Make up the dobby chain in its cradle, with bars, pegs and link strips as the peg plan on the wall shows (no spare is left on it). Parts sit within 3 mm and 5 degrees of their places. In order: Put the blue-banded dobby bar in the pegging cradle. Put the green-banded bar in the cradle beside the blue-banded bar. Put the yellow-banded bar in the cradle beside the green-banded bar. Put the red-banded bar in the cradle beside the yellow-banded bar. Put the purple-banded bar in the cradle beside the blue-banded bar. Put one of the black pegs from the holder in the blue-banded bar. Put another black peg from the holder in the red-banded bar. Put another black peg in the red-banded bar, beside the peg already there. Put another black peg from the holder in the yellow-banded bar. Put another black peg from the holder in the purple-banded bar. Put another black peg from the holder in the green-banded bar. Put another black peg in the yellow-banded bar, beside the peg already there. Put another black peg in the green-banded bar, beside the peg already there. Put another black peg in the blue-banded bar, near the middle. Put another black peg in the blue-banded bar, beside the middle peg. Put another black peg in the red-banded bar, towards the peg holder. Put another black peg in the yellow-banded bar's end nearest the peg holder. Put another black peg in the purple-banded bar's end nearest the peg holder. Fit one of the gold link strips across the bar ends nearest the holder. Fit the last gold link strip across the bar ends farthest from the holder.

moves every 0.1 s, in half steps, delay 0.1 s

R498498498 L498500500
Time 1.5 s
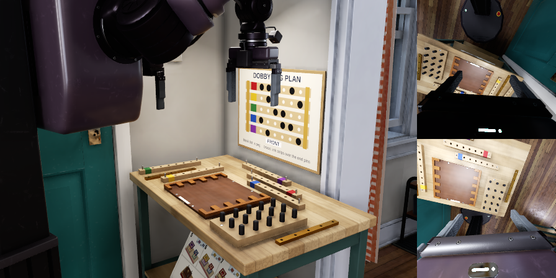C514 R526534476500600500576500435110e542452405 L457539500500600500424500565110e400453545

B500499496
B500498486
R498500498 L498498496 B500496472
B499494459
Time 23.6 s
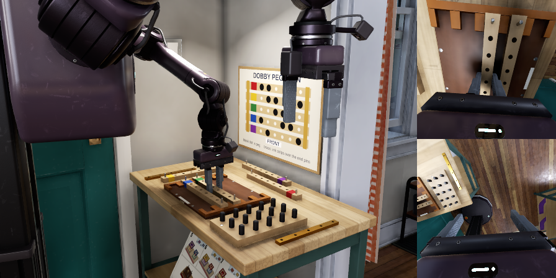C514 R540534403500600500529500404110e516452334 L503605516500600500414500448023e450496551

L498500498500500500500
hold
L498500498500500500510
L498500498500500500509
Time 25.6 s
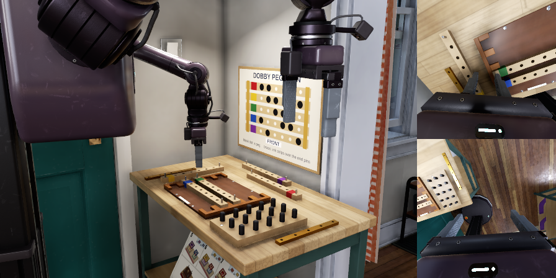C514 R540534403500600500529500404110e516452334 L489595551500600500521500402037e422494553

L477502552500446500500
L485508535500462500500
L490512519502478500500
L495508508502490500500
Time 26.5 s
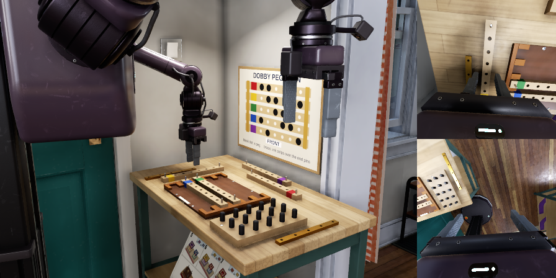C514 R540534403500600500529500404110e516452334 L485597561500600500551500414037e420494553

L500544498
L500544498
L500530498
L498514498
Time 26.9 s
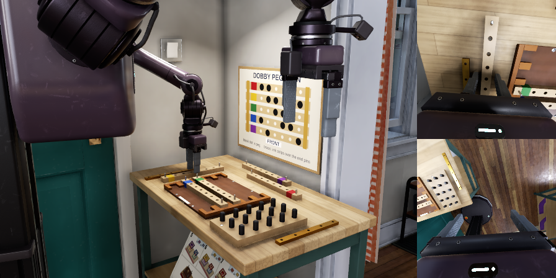C514 R540534404500600500529500404110e516452334 L486606561500600500551500414037e424496553

hold
hold
L498498496500500500476
hold
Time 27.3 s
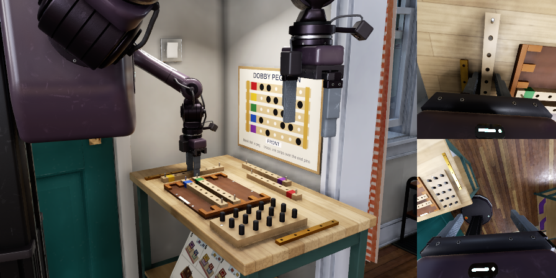C514 R540534403500600500529500404110e516452334 L485607561500600500551500414037e424496553

hold
hold
hold
hold
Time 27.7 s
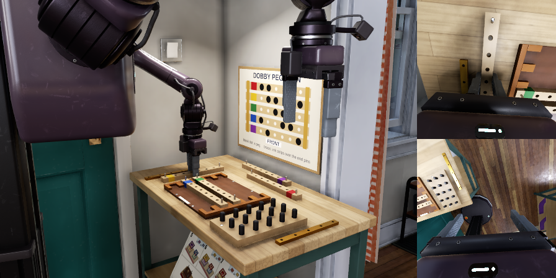C514 R540534403500600500529500404110e516452334 L485608561500600500551500414023e424496553

hold
hold
L500472498
L500448498
L503434490500510500500
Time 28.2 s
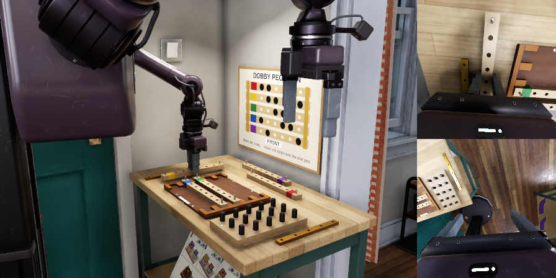C514 R540534404500600500529500404110e516452334 L486602561500600500551500414023e422495553

L510432479502522500500
L522456462504540502500e518490504
L531482449506558505500e542494506
L542496438506572503500e554494507
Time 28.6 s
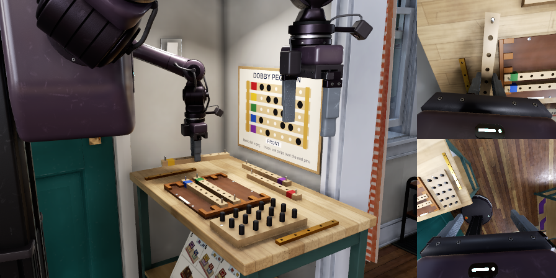C514 R540534403500600500529500404110e516451334 L490592553499600503523503403023e424493554

L545498432506578501500
L545496428508580499500
L545498426508582499500
L547498428506582497500
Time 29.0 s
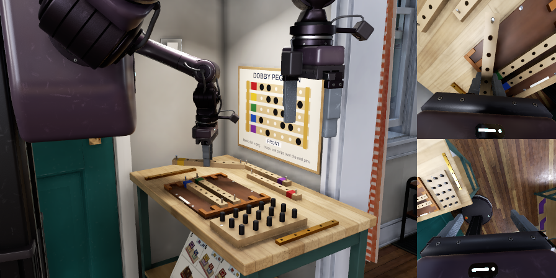C514 R540534403500600500529500404110e516451334 L501593538502600508461509408023e436492554

L547498430506578497500
L540498437504568496500e553492493
L531500449504556496500
L521512464502538496500
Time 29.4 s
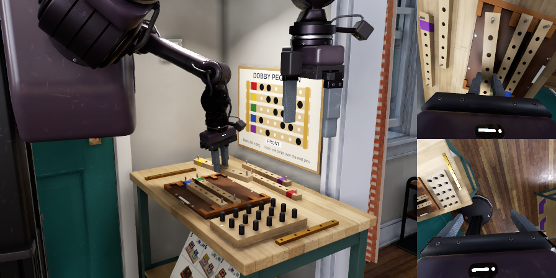C514 R540534403500600500529500404110e516451334 L510593525510599509420513441023e446491552

L510526481500520498500
L503534492500508500500
L498536498
L498522500
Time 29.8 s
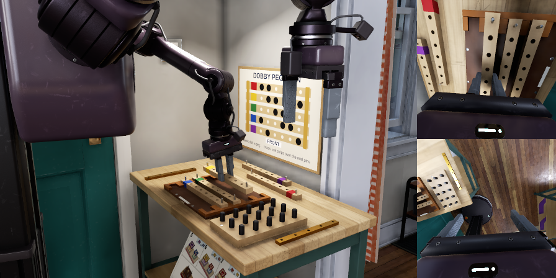C514 R540534403500600500529500404110e516451334 L512600522511599509415514449023e450494551

hold
hold
L498502498
L498508498
L498510500
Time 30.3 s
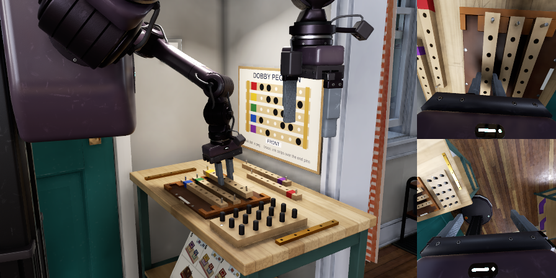C514 R540534403500600500529500404110e516451334 L512602522511599509415514449023e451495551

L500506500
L500500496
L501498494
L500500496498502498500
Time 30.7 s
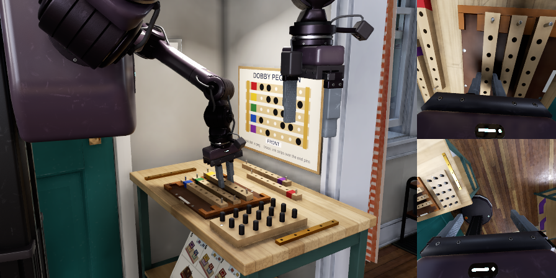C514 R540534403500600500529500404110e516451334 L512603522511599509415514449023e452495551

L498502498
L494500495498500498500
L492500495
L494502497498500502500
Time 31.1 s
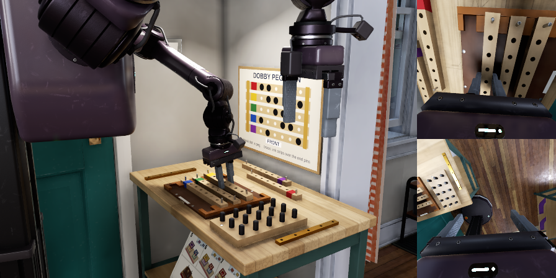C514 R540534403500600500529500404110e516451334 L512604522512599507415514449023e450496551

L494506497497500506500
L496510500493500515500
L498510500488500523500
L498506498491500515500
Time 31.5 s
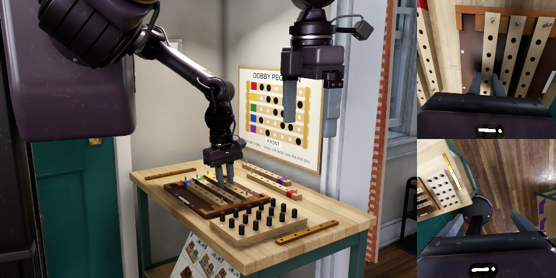C514 R540534403500600500529500404110e516451334 L512605522505600503414505449023e455496550

hold
hold
L498500500500500500510
L498500500500500500509
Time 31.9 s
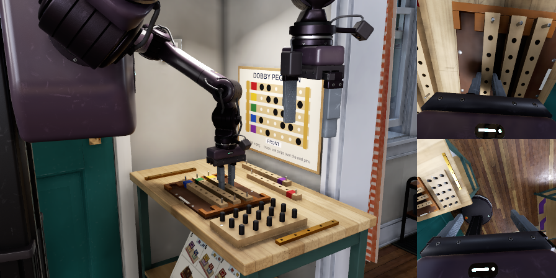C514 R540534403500600500529500404110e516451334 L512606522500600500414500449023e456496549

hold
hold
L498496500
L498476498
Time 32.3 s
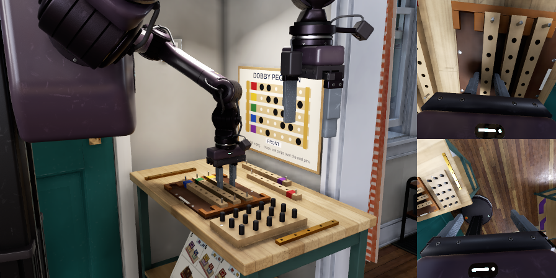C514 R540534403500600500529500404110e516451334 L512606522500600500414500449033e456496550

L502456498500500500505
L516450501
L535454507
L559472514
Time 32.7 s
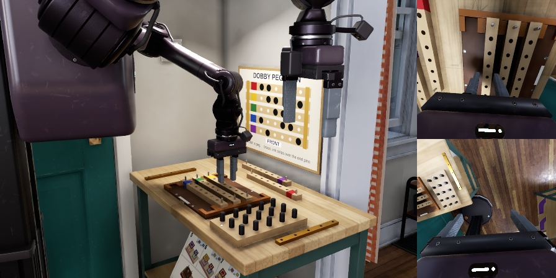C514 R540534403500600500529500404110e516451334 L515597522500600500414500449033e456493550

L577490517e567492474
L593498519
L598498521
L587506518
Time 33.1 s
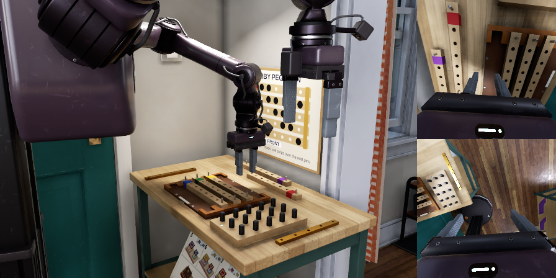C514 R540534403500600500529500404110e516451334 L533595527500600500414500449037e471492542

L573510515
L547508510
L526504506
L510502503500500498500
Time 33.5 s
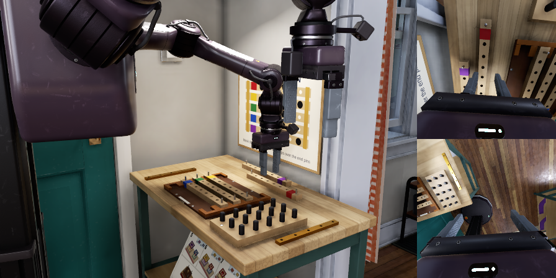C514 R541534403500600500529500404110e516451334 L548597530500600500414500449037e481495535

hold
hold
hold
hold
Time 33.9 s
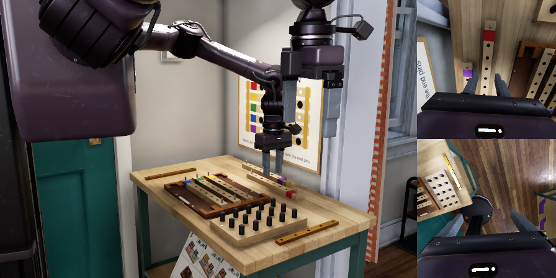C514 R540534403500600500529500404110e516451334 L548597530500600500414500449037e481495535

hold
L498500500
L496500502
hold
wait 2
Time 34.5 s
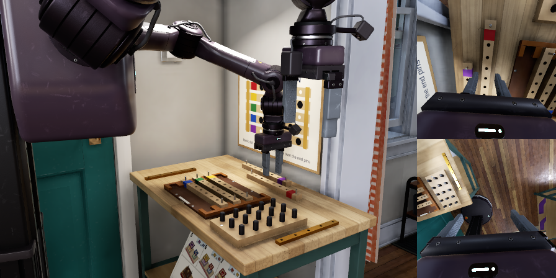C514 R540534403500600500529500404110e516451334 L548597531500600500414500449037e481495535

L498524498
L498548498
L498546500
L500530500
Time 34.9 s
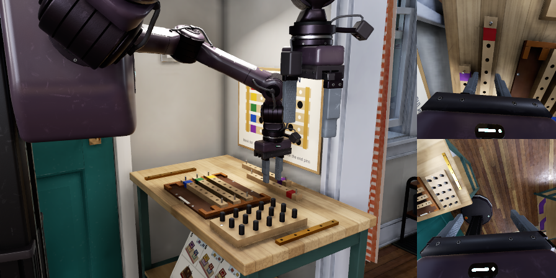C514 R540534403500600500529500404110e516451334 L548605531500600500414500449037e483499533

L498514498
hold
hold
L498498500500498500476
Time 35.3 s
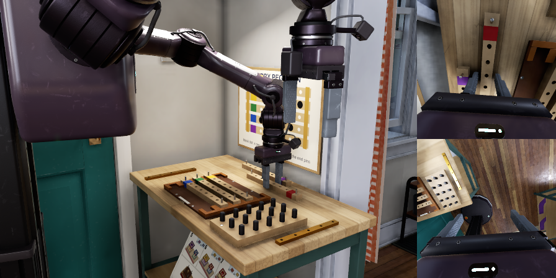C514 R540534403500600500529500404110e516451334 L548607530500600500414500449037e483501532

hold
hold
hold
hold
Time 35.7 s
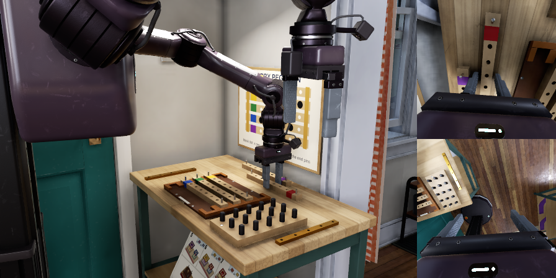C514 R540534403500600500529500404110e516451334 L548608530500600500415500448028e483501532

hold
hold
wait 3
L498474500
L496450500
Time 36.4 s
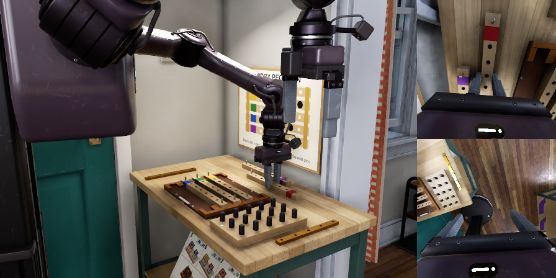C514 R540534403500600500529500404110e516452334 L548607530500600500415500448023e483500533

L494436497500492500500
L490434497500478500500
L484454497498462502500
L480480496498446502500
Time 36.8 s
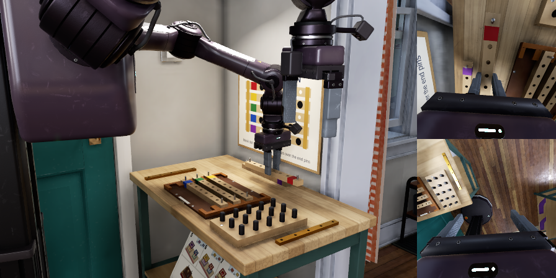C514 R540534403500600500529500404110e516451334 L547594530501600500421500438023e479494537

L476494496498432502500
L472498495496424502500
L472500495496420502500
L472498495496420502500
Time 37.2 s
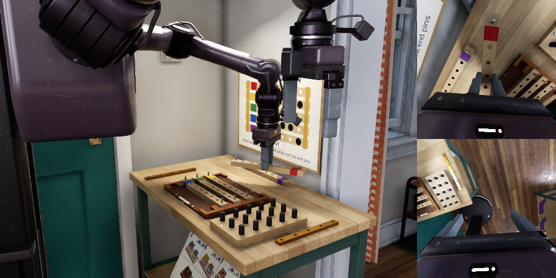C514 R540534403500600500529500404110e516451334 L542593530500600497464497407023e473497541

L474498494496420500500
L474498494496420500500e472508515
L474498496496420500500
L474498496496418498500
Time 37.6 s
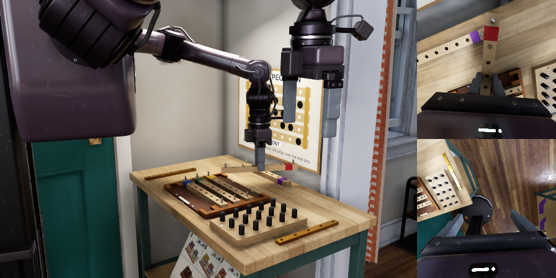C514 R540534403500600500529500404110e516452334 L537593529502600495525494403023e465499545

L474498496498418498500
L476498496498420498500
L476498496498420498500
L474500498498420496500
